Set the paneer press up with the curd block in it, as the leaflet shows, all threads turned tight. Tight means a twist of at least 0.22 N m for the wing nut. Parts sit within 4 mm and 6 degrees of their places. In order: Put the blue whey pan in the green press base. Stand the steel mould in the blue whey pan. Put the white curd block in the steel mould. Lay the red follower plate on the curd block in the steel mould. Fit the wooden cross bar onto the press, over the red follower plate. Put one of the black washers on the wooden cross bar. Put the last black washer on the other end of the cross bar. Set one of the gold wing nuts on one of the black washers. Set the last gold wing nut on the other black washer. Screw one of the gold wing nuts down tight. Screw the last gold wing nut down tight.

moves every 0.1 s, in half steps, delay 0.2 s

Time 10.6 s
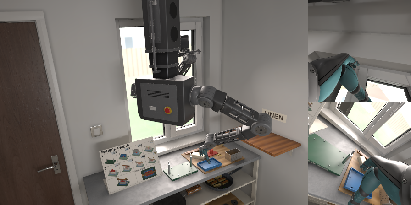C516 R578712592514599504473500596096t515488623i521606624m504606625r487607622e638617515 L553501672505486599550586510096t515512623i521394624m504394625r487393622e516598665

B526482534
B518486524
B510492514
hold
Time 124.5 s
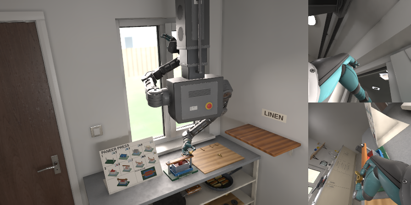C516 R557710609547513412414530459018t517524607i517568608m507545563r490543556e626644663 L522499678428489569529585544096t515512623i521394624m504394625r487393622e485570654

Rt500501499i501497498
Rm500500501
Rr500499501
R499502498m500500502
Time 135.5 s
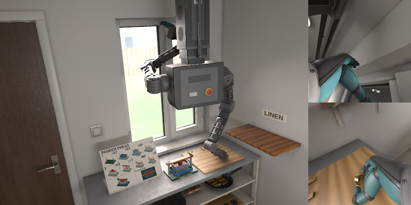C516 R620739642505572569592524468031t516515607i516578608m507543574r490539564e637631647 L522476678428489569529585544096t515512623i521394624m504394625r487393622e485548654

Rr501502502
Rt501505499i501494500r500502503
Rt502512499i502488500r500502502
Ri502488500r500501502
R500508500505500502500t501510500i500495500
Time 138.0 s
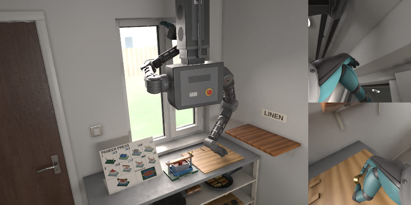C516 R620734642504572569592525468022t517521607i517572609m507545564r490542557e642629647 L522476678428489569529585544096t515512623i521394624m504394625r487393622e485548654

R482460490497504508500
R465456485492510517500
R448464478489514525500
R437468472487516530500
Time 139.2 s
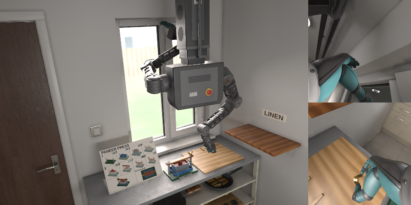C516 R593716629487582555563550441022t517521607i517571609m507545565r490542558e651623650 L522476678428489569529585544096t515512623i521394624m504394625r487393622e485548654

R438470469487518530500
R438472469488516532500
R437472472486516533500
R438470471485518531500t500504498
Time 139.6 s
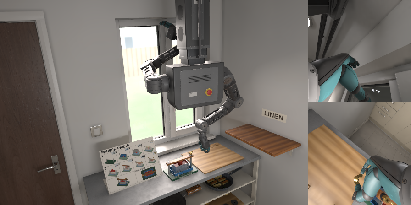C516 R578709622473583549540556427022t517521607i517571609m507545565r490542558e652623649 L522476678428489569529585544096t515512623i521394624m504394625r487393622e485548654

R438470469485518531500t500503498
R438472469485516531500
R438472469487516530500
R436472470488518532500
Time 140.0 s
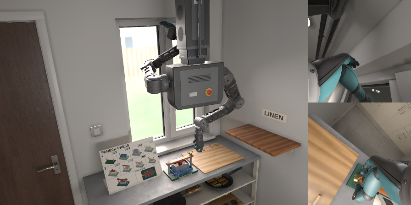C516 R565703616462581545520555419022t517521607i517571609m507545565r490542558e653624646 L522476678428489569529585544096t515512623i521394624m504394625r487393622e485548654

R437472467486518533500
R437472467485516531500
R435472468487516530500
R436472470488518532500
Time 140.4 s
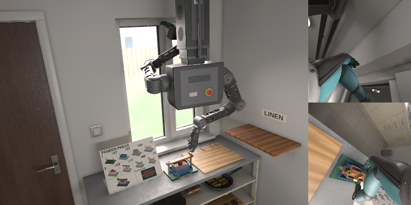C516 R551697609450575543496548412022t517521607i517571609m507545565r490542558e653627642 L522476678428489569529585544096t515512623i521394624m504394625r487393622e485548654

R438472469486518533500t499504499
R438472469485518531500i501493497m500500499r500500499
R437472467487516530500t500505498i501492497
R436472465487516530500t500503498i501494498
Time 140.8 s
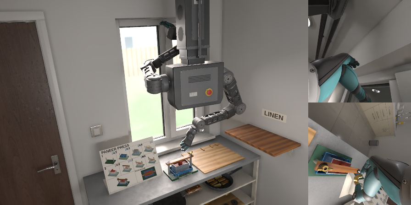C516 R535689602438565543472534410022t517521607i517571609m507545565r490542558e651631634 L522476678428489569529585544096t515512623i521394624m504394625r487393622e485548654

R437474467485518531500t500504498
R437486467486518533500
R439500468488516532500i501493498
R448532473491514524500t500505498i501492497m500500499
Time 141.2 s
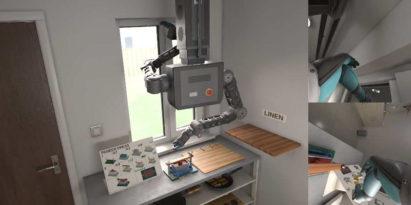C516 R521683595430555546455516412022t517521607i517571609m507545564r490542557e648637621 L522476678428489569529585544096t515512623i521394624m504394625r487393622e485548654

R462562480492510517500t500506498r500501499
R482580489t500507498i501491497
R497582497500502504500t499508497i501490496
R502570499t499507498i501491497m500500499
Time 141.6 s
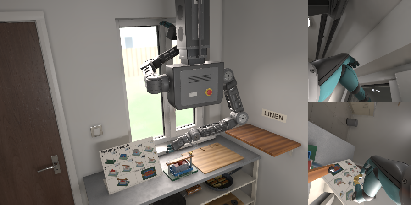C516 R509689589426546549444500417022t517521607i517571609m507545563r490543557e643640602 L522476678428489569529585544096t515512623i521394624m504394625r487393622e485548654

R501552497t499506498i501492497
R501528502t500507498i502491497
Rt500504498i501494498
R500500500t500503498m500500501
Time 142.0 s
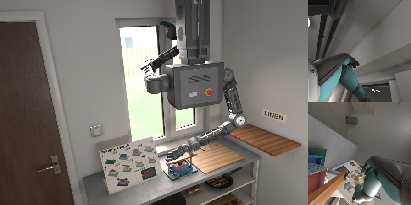C516 R508704589425544550444498417022t516521607i517571609m507545563r490543556e638641596 L522476678428489569529585544096t515512623i521394624m504394625r487393622e485548654

Rm500500502r500499501
hold
Rr500499502
R500500500498500496500
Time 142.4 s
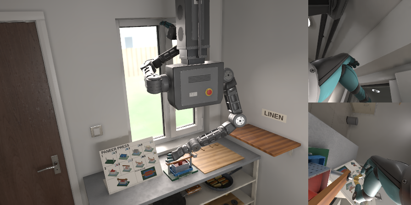C516 R509705589425544550444499417022t517521607i517571609m507545563r490543556e637641596 L522476678428489569529585544096t515512623i521394624m504394625r487393622e485548654

R501500502496500491500
R502502504493500485500
R503504503494500481500
R503502501494500481500
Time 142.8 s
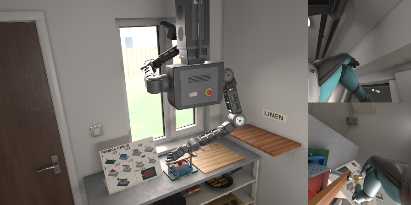C516 R509705589426546550444499417022t517521607i517571609m507545564r490542558e637641598 L522476678428489569529585544096t515512623i521394624m504394625r487393622e485548654

R503502501493500484500
R503502501495498489500
hold
hold
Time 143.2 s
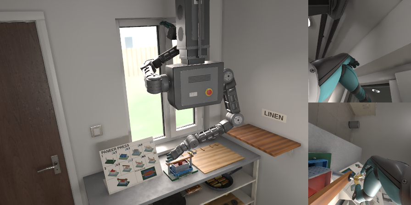C516 R509706589433557547444502417022t517521607i517571609m507545564r490542558e636642605 L522476678428489569529585544096t515512623i521394624m504394625r487393622e485548654

hold
R499500498
R499502498
R499504498
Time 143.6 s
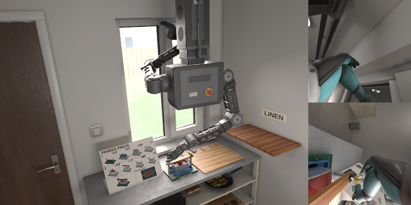C516 R510706589435560546444503417022t517521607i517571609m507545564r490542558e635642607 L522476678428489569529585544096t515512623i521394624m504394625r487393622e485548654

R500504500
R500506500
R500506500
hold
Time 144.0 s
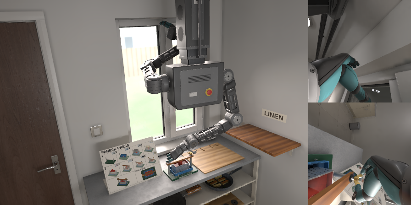C516 R510707589435560546444503417022t517521607i517571609m507545564r490542558e635642607 L522476678428489569529585544096t515512623i521394624m504394625r487393622e485548654

hold
R500504500
R500506500
Rt499504498m500500501
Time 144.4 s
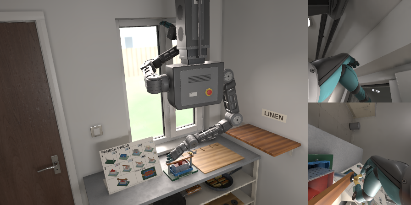C516 R510708589435560546444503417022t517521607i517571609m507545564r490542558e635642607 L522476678428489569529585544096t515512623i521394624m504394625r487393622e485548654

Rt499505498i501494498m500499500r500500499
Rt499506498i501493498m500500499
Rt499507498i501492497r500501498
Rt499505498i501493498r500501499
Rt500502499i501498499r500500501
Rt500499500i500501500m500500501
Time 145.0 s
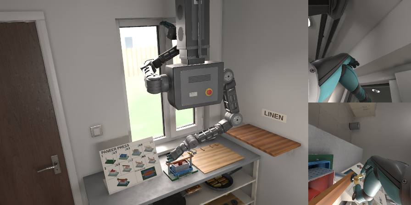C516 R510708589434560546444502417022t517521607i517571608m507545564r490543556e635642607 L522476678428489569529585544096t515512623i521394624m504394625r487393622e485548654

Rt500497500i500503500
Rt498495501i499506500
Rt499495501i499507500m500499505r500498504
Ri499505499m500499507r500499505
Ri500502499m500499507r500499505
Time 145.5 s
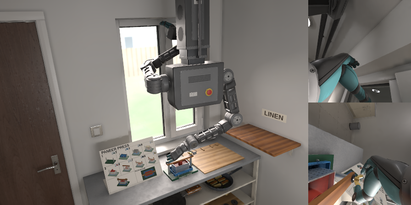C516 R510708589435560546444503417027t516518607i516574608m507545565r490543558e635643607 L522476678428489569529585544096t515512623i521394624m504394625r487393622e485548654

Rt500500499m500500505r500499504
R500492500r500499503
R500482500
R500468500r500500501
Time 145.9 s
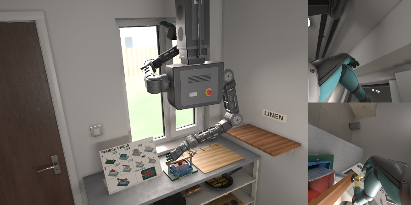C516 R510708589435560546444503417031t516515608i516579608m507543572r490541564e634643607 L522476678428489569529585544096t515512623i521394624m504394625r487393622e485548654

R500460500r500500501
R500462500m500500501
R500470500
R500482500
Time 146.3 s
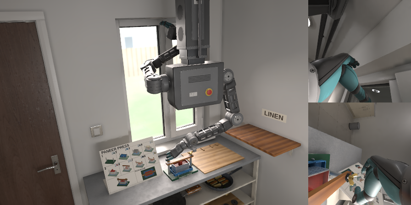C516 R510703589435560546444503417031t516515607i516579607m507544574r490540565e636642608 L522476678428489569529585544096t515512623i521394624m504394625r487393622e485548654

hold
hold
hold
Rt500500501i499501502
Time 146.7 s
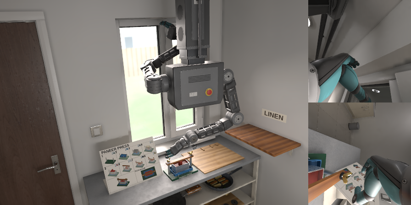C516 R510698589435560546444503417031t516515607i516579607m507544574r490540566e637642609 L522476678428489569529585544096t515512623i521394624m504394625r487393622e485548654

Rt501496508i498506510
Rt503487515i499516516
Rt498478514i500521513
Rt498479508
Rt499487502i501508501
Rt500494499i501504499
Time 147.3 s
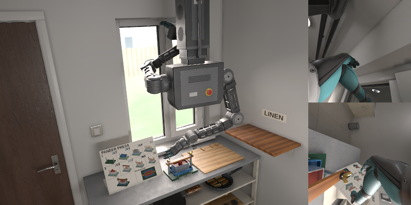C516 R510698589435560546444503417046t518507619i514592622m507544574r490540566e637642609 L522476678428489569529585544096t515512623i521394624m504394625r487393622e485548654

hold
hold
R499500503498500495500t499505501i499497501
R500500504495496489500t499517501i499489500
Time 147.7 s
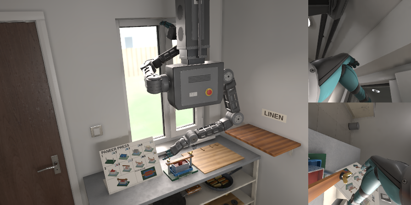C516 R510698589435560546444503417069t516489623i515602625m507544574r490540566e637642609 L522476678428489569529585544096t515512623i521394624m504394625r487393622e485548654

R501500506492492482500t500517501
R503500507489490476500t500513500i500491499
R503500507488490473500t500513500i500490500
R503500507486490469500t500507500i500489500
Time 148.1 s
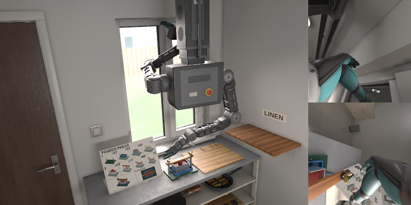C516 R510698589438567542447504415050t515503624i515591626m507544574r490540566e635642616 L522476678428489569529585544096t515512623i521394624m504394625r487393622e485548654

R503500507486488469500t500506500i500495500
R501502508486488469500t500503500i500496500
R503502507484488470500t500509499i501491499m500500499r500500499e454488543
R501500506484488470500t500501500i500498500m499500500r501500500
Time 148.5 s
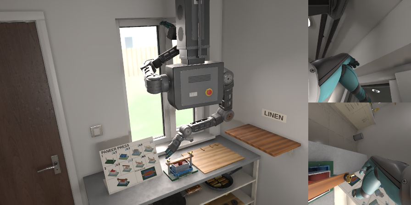C516 R511699590451582530455506411034t515513624i515580625m507544574r490540566e626641630 L522476678428489569529585544096t515512623i521394624m504394625r487393622e485548654

R501502508486488469500t501510499i501489499m500500499r500500499
R501502508487488471500t500497500i500503500m500500501r500500501
R501502506487488471500
R501502506484490470500
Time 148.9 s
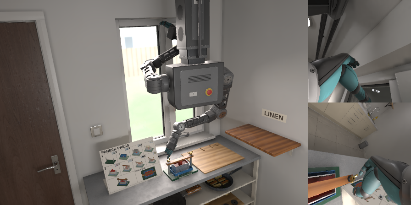C516 R512700591469594517465506407026t515519624i515575625m506544574r490540566e615638639 L522476678428489569529585544096t515512623i521394624m504394625r487393622e485547654

R501502506485490472500
R502502505488490475500m500500499
R502502504491492480500
R499502503493496485500
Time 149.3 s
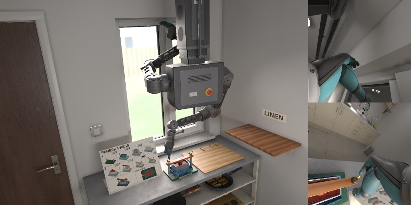C516 R513700592487599506473502404029t515516624i515578625m506544575r490540566e605636642 L522476678428489569529585544096t515512623i521394624m504394625r487393622e485547654

R501502502497498493500
hold
hold
hold
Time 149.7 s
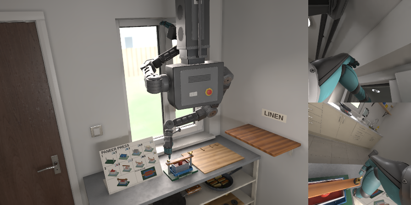C516 R514701593500600500478500402030t515516624i515578625m506544574r490540566e600635642 L522476678428489569529585544096t515512623i521394624m504394625r487393622e485547654

R501502497500506500500
R503506497500512500500
R505510496500516500500
R502516495500516500500
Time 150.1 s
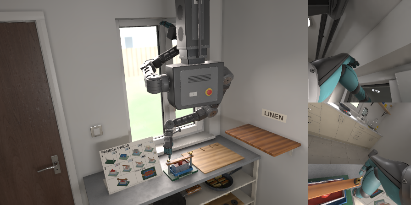C516 R514701592500600500475500403030t515516624i515578625m506544574r490540566e601635642 L522476678428489569529585544096t515512623i521394624m504394625r487393622e485547654

R503522497
R499524498
R489516496
R480506494
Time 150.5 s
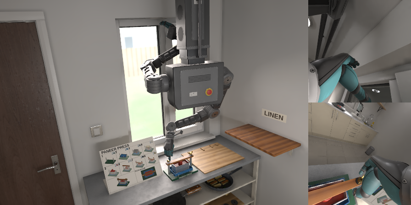C516 R515705592500600500467500406030t515516624i515578625m506544574r490540566e603637640 L522476678428489569529585544096t515512623i521394624m504394625r487393622e485547654

R473500504
R474500514
R479500525
R486498533
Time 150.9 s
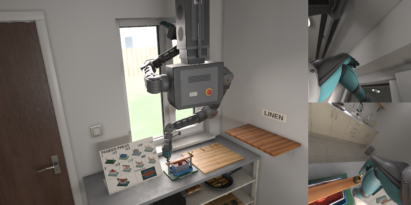C516 R511706592500600499467500406030t515516624i516578625m506544574r490540566e600637638 L522476678428489569529585544096t515512623i521394624m504394625r487393622e485547654

R501500535
R513500534i499498500
R525500526
R532502516i499495500
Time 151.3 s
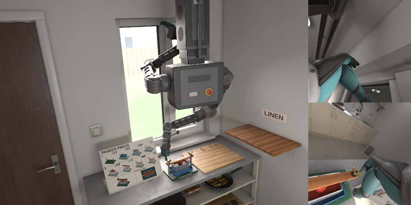C516 R509706597500600499467499405032t515516624i515582625m506544574r490540566e598636640 L522476678428489569529585544096t515512623i521394624m504394625r487393622e485547654

R536502501i500493500
R536502488i502492501
R530502475i502493500
R521504469i502494500
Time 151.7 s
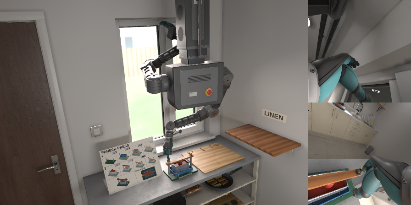C516 R514706599499600500467499406032t515515624i513581625m506544574r490540566e603636642 L522476678428489569529585544096t515512623i521394624m504394625r487393622e485547654

R508504464i502498500
R489502466i501502500
R478500475500500500500i501504501
R471500485i500506501
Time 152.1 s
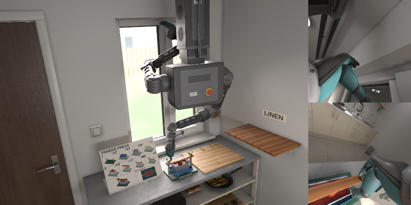C516 R517706594500600500467500406027t515515624i515571625m506543574r490540566e606637640 L522476678428489569529585544096t515512623i521394624m504394625r487393622e485547654

R467500500i500508501
R468500512i499507500
R476500524i499507500
R484500532i498504499
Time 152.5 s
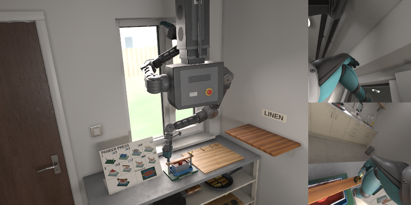C516 R511707591500600500467500406029t515516624i517576626m506544574r490540566e600637638 L522476678428489569529585544096t515512623i521394624m504394625r487393622e485547654

R499500536
R511500534
R523500527i499496500
R532500516i500493500
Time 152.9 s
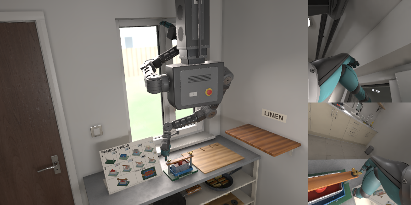C516 R509707597500600499467499406034t515516624i515585625m506544574r490540566e598636639 L522476678428489569529585544096t515512623i521394624m504394625r487393622e485547654

R536502501i501491500
R536502488i502491500
R530502475i502492500
R521502469i503494500
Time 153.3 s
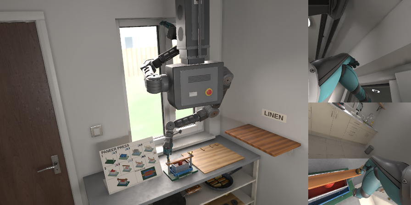C516 R514706600499600500466500406032t515515624i513581625m506544574r490540566e604636642 L522476678428489569529585544096t515512623i521394624m504394625r487393622e485547654

R509504463
R492502464
R479502472i500504501
R470500483i500506501
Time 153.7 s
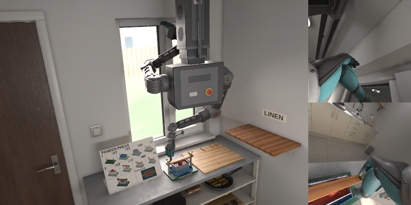C516 R517707594500600500466500406027t515515624i516572625m506543574r490540566e606637640 L522476678428489569529585544096t515512623i521394624m504394625r487393622e485547654

R468500497i499507501
R467500510i499506500
R473500523i499506500
R484500532i499504500
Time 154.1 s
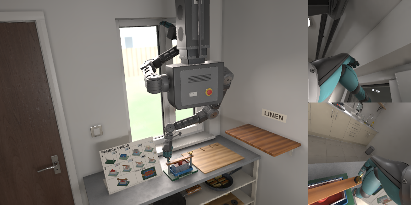C516 R511707591500600500467500406029t515516624i516575626m506544574r490540566e601637637 L522476678428489569529585544096t515512623i521394624m504394625r487393622e485547654

R499500536
R510500533i498499500
R522500523i498496500
R529502515i499494500
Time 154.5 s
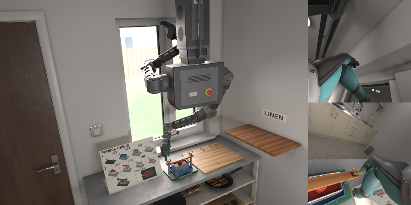C516 R509707597500600499467499406033t515516624i515584626m506544574r490540566e598636639 L522476678428489569529585544096t515512623i521394624m504394625r487393622e485547654

R523502507i501492500
Ri502491499
Ri503491499
hold
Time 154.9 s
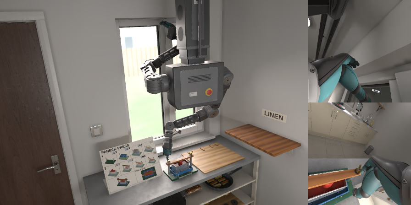C516 R512707600499600500466499406033t515515624i513582625m506544574r490540566e602636641 L522476678428489569529585544096t515512623i521394624m504394625r487393622e485547654

R507502501i502494500
R516502497
R529502491i502496500
R530502480
